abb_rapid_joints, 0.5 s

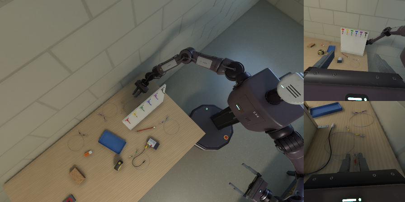R joints 63 62 -122 51 24 18 -78, 608 -542 836, 80 18 -57, 22 -98 0, 22. L joints -26 53 55 128 -65 47 -117, 377 246 1234, 35 -93 -14, -93 -36 4, 110. Torso joints 786. Base. Camera 705 -61 2186, -14 -26 -96, -87 49 -1
T_ROB_R: MoveAbsJ [63.0,61.9,-122.2,51.3,23.6,18.1,-78.2], vmax, fine, tool0;
T_ROB_R: g_MoveTo 21.6;
T_ROB_L: MoveAbsJ [-25.9,53.1,55.3,127.6,-65.2,47.5,-116.9], vmax, fine, tool0;
T_ROB_L: g_MoveTo 110.0;
Set_torso [785.8];
Set_base [0.0,0.0,0.0];

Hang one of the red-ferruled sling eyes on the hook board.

T_ROB_R: MoveAbsJ [60.0,60.0,-121.0,48.5,24.8,17.7,-76.9], vmax, fine, tool0;
Set_base [0.0,-0.2,0.0];
